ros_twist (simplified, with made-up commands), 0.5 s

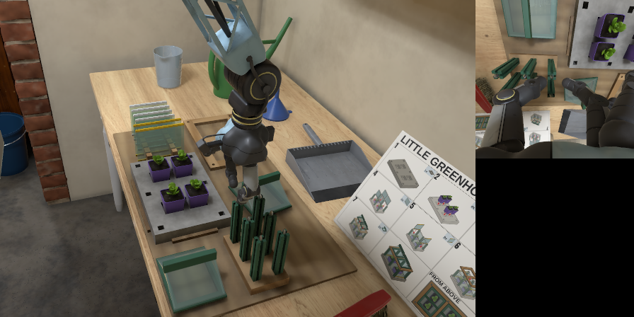R 639 12 198, 0 7 -100, -3 100 7, 28, tips 0 -27 176, 30 125 157, 0 24 178, -30 120 161. Base. Camera 339 -653 787, 33 75 -57, 93 -36 6

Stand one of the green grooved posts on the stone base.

twist: {linear: {x: 0.005, y: -0.006, z: -0.066}, angular: {x: 0.00, y: 0.00, z: 0.00}}
gripper: {position: 0.028}
thumb: {thumb_x: 0.000, thumb_y: 0.000, thumb_z: 0.000}
index: {index_x: 0.000, index_y: 0.000, index_z: 0.000}
middle: {middle_x: 0.000, middle_y: 0.000, middle_z: 0.000}
ring: {ring_x: 0.000, ring_y: -0.002, ring_z: 0.001}
cmd_vel: {linear: {x: 0.000, y: 0.000}, angular: {z: 0.000}}
